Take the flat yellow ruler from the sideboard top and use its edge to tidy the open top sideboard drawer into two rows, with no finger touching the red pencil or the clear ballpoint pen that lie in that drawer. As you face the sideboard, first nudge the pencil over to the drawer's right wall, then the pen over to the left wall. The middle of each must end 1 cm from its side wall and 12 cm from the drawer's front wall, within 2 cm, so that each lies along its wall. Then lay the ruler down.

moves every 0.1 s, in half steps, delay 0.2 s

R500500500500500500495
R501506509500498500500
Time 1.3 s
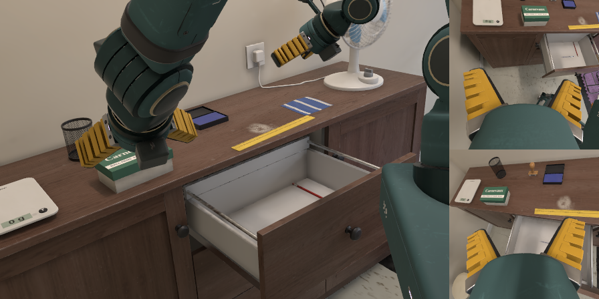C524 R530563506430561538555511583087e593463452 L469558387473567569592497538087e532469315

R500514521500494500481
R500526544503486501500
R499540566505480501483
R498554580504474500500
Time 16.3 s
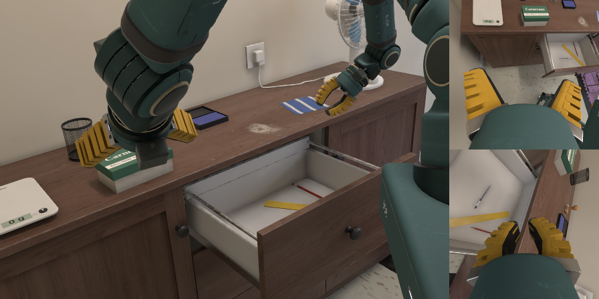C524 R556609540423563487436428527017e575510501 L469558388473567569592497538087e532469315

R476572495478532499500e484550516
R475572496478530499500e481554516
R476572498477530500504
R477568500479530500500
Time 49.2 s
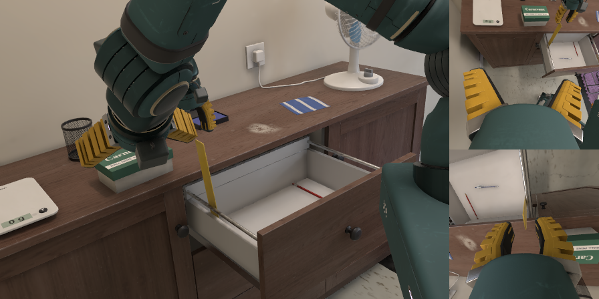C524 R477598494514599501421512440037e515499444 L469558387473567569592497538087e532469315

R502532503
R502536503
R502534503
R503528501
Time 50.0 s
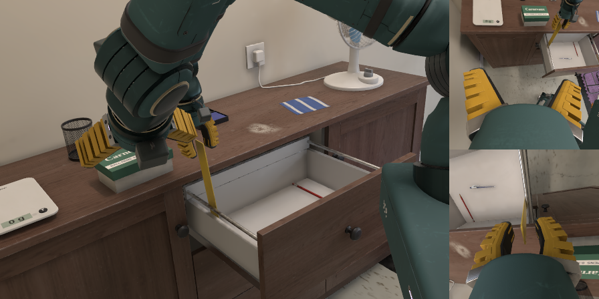C524 R477609495514599501421512440037e512506447 L469558387473567569592497538087e532469315

hold
R500500500
hold
hold
hold
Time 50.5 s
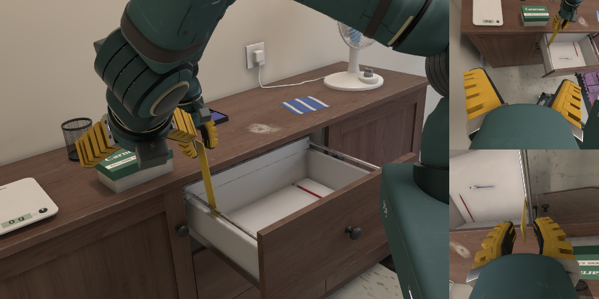C524 R477609495514599501421512440009e512506447 L469558387473567569592497538087e532469315

hold
hold
hold
R505496504
R512492509
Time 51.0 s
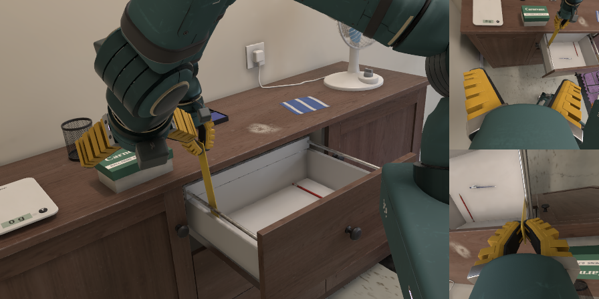C524 R477609495514599501421512440001e512505447 L469558387473567569592497538087e532469315

R523484516
R533476525498500504500e519478512
R547474537494500506500e531470526
R559474549493500508500
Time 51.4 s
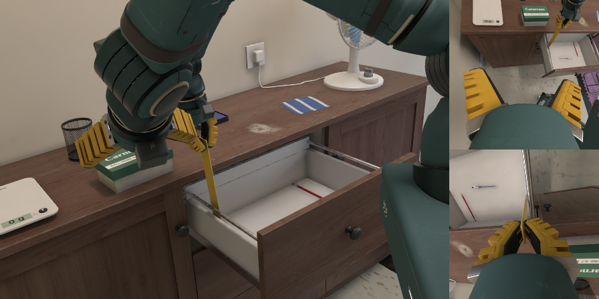C524 R482606499513599500421511440001e515502448 L469558387473567569592497538087e532469315

R568480557493500508500
R575484561493500508500
R578488563493500508500
R580492566493500508500
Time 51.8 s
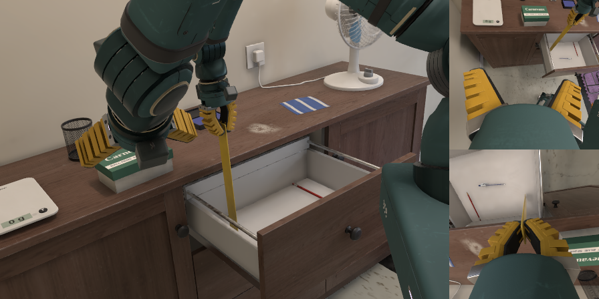C524 R494602509508600496420504439001e525496459 L469558387473567569592497538087e532469315

R580496566493502508500
R580498566495502507500
R580500566495500507500
R579500565495500507500
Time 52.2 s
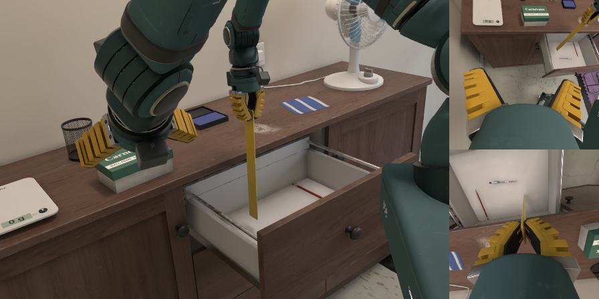C524 R511600523501600491420496440001e536494471 L469558388473567569592497538087e532469315

R579500565495500507500
R579502565495500507500
R579504565495500507500
R578506563495500507500
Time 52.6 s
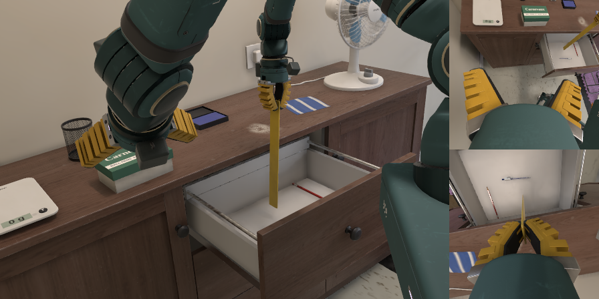C524 R528600537496599487421489440001e547497482 L469558387473567569592497538087e532469315

R578508563495500507500e535538544
R579508565495500507500
R577508561495500507500
R569510555493500508500
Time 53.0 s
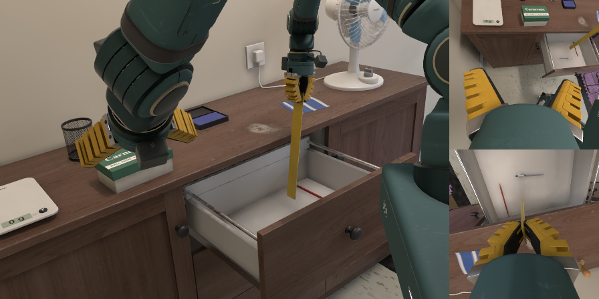C524 R545602551490598483421482441001e555505492 L469558387473567569592497538087e532469315

R550508538495500507500
R530506524
R516502512499500503500
R506500503
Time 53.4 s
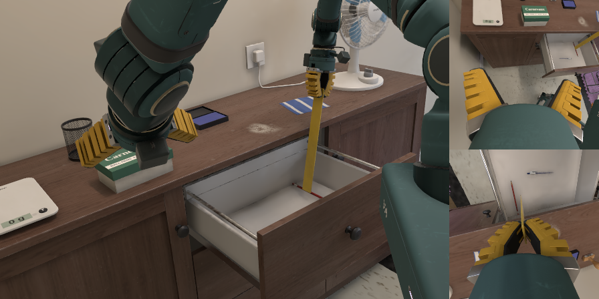C524 R558603562485597479423476441001e563513499 L469558388473567569592497538087e532469315

R501500502
hold
hold
hold
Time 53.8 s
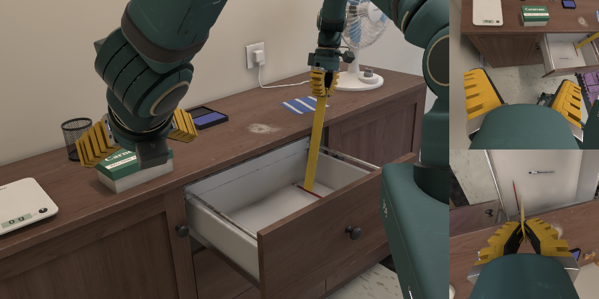C524 R560603563484597479423475442001e563514500 L469558388473567569592497538087e532469315

R501508502
R502516503
R503524505
R507526508
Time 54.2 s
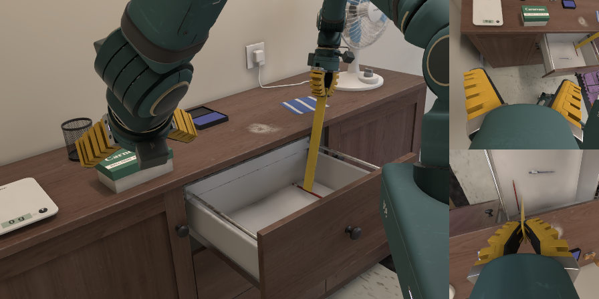C524 R560605563484597479423475442001e563515500 L469558387473567569592497538087e532469315

R511520510
R513510511501502497500
R517504509502504496500
R516500507504508495500
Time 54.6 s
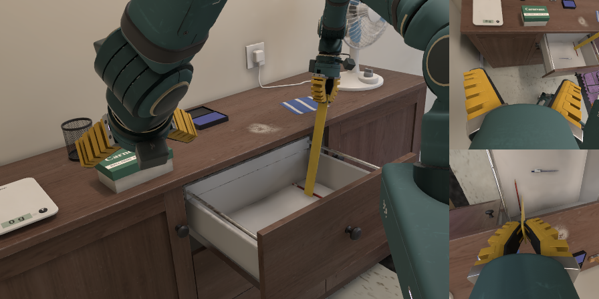C524 R561609565485597479423475442001e564520502 L469558388473567569592497538087e532469315

R513498502503514494500
R507496496503516494500
R503496494505518493500
R503496494507518492500
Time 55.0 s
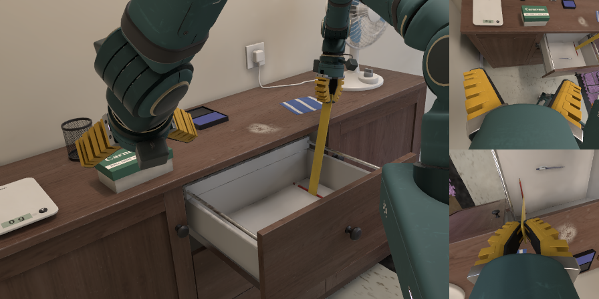C524 R564609566487598482418479447001e564518502 L469558388473567569592497538087e532469315

R501496495506516490500
R501496497505510488500
R499496498505502485500
R500498500506494487500
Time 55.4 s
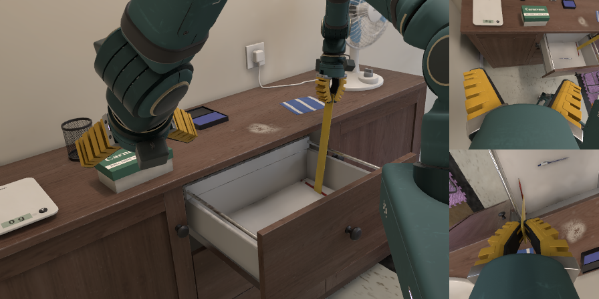C524 R565608564492599488411487457001e561515499 L469558387473567569592497538087e532469315

R501498502506488490500
R500498500504484491500
R500498500505486493500
R498498501503486494500
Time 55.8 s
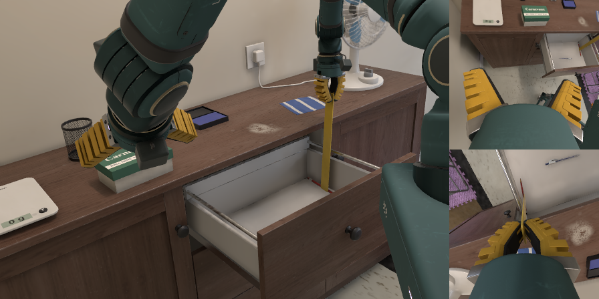C524 R565608564501600492412497452001e557514498 L469558387473567569592497538087e532469315

R498500501503486494500
R500500500504488495500
R500500500502492496500
R499500498501494497500
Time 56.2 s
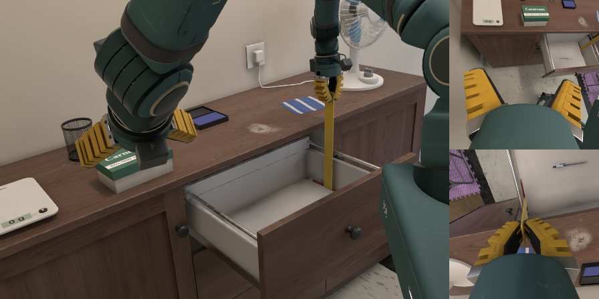C524 R565608565507600495418502443001e556513496 L469558388473567569592497538087e532469315

R496500498500496500500
R495498496499498503500
R492492493498498504500
R488488491498498504500
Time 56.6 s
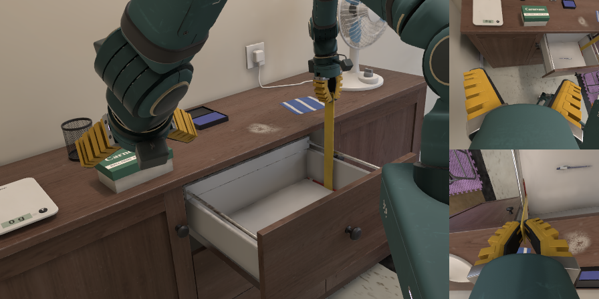C524 R564608564508600496420504440001e555512496 L469558388473567569592497538087e532469315

R488482491499494503500
R491478489501488502500
R497480490504480500500
R499486491511472498500
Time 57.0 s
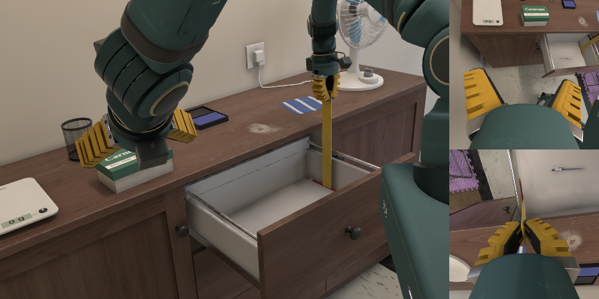C524 R562605562505600495422501437001e556508494 L469558388473567569592497538087e532469315

R502490492512468497500
R502492492512466497500
R502494492512464497500
R503496494512462497500e505476485
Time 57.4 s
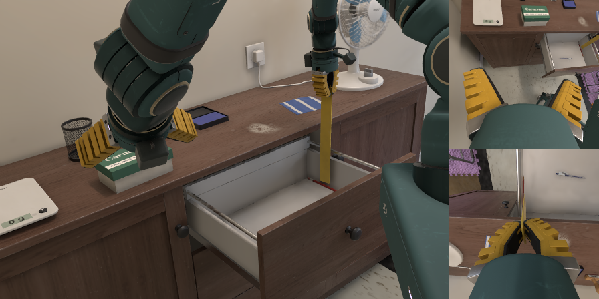C524 R562602560507600504437507423001e557501491 L469558387473567569592497538087e532469315

R505496493512464497500
R505498493512466497500
R505498493512466497500
R504500491512464497500
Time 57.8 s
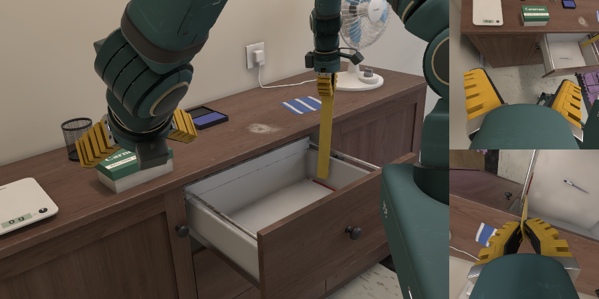C524 R563601559506599515461516409001e559496488 L469558387473567569592497538087e532469315

R504500491512464497500
R505502493511466498500
R505504493512464497500
R503506494512466497500
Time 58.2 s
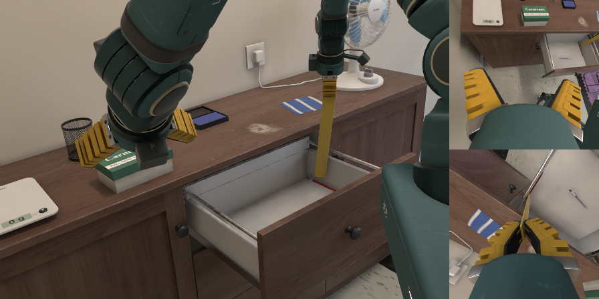C524 R564601557502597525486525404001e565492487 L469558387473567569592497538087e532469315

R502506492512466497500
R505506493512464497500
R507508492512464497500
R505510493512464497500
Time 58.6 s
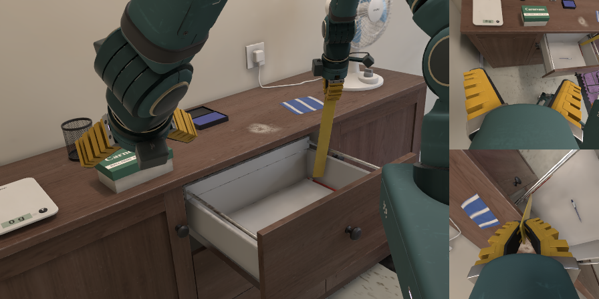C524 R564602555496594533512534407001e572490487 L469558387473567569592497538087e532469315

R505512493512466497500
R505514493511466498500
R505514493511466498500
R504512495511468498500
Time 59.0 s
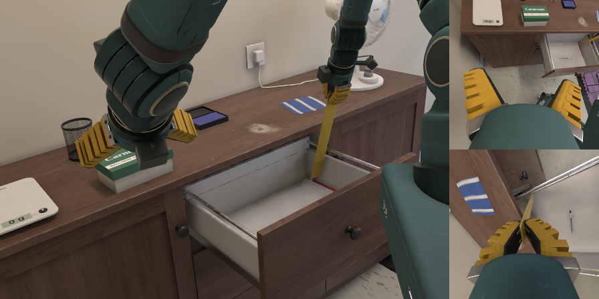C524 R566605554489591540537541417001e583490489 L469558387474567569592497538087e532469315

R502508496509476499500
R501504497505486501500
R501502497503494501500
R502502499
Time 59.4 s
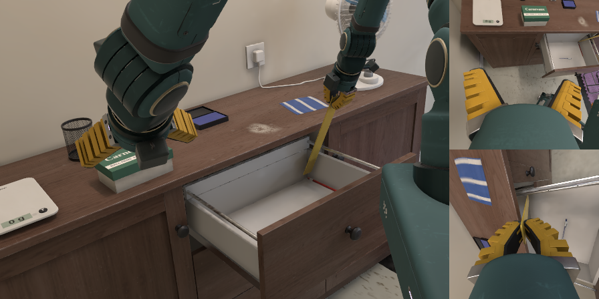C524 R566607552481588543553546429001e592492491 L469558387473567569592497538087e532469315

hold
R500500500500500500500
R500500500
hold
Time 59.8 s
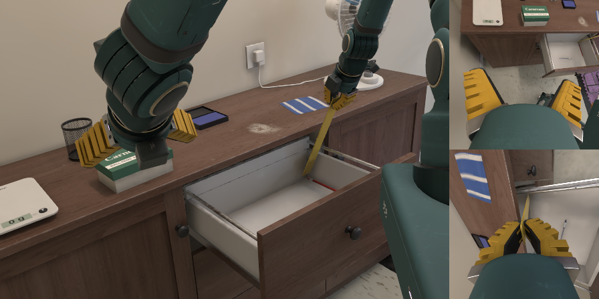C524 R566607552480588543554547430001e593492491 L469558388473567569592497538087e532469315

hold
R499502505
R494504513
R488506523
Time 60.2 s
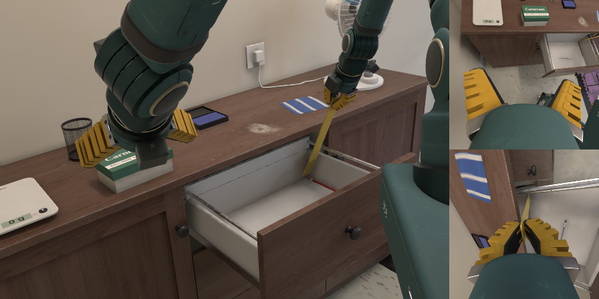C524 R566608553480588543554547430001e593492491 L469558387473567569592497538087e532469315

R484508528
R486510527
R489508520
R494510513
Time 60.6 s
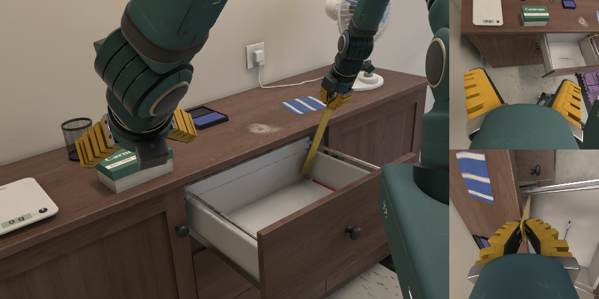C524 R564609557480588543554546430001e590496494 L469558387473567569592497538087e532469315

R498514504
R500514500
R503512498
R507510492499500498500
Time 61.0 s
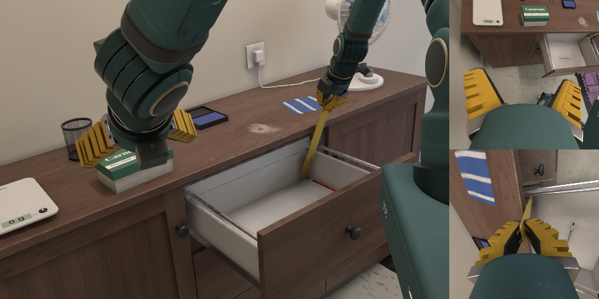C524 R563612560480588543554546430001e589498496 L469558388473567569592497538087e532469315

R510506485
R516498477495500496500
R523496468492500493500
R524492465488500491500
